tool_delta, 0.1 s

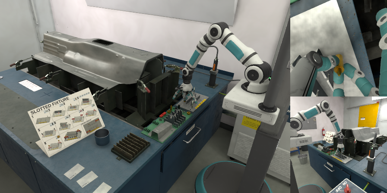R 332 948 1603, 0 100 1, 39 -1 92, 9, tips 0 -12 145, 89 -29 145, 8 11 146, -7 10 146, -100 -33 140. Base. Camera 996, 0 50 87, 100 0 0

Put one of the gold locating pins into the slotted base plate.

R500500502500500500503t500527479i500500500m483479480r516478480l499500500 B500500500
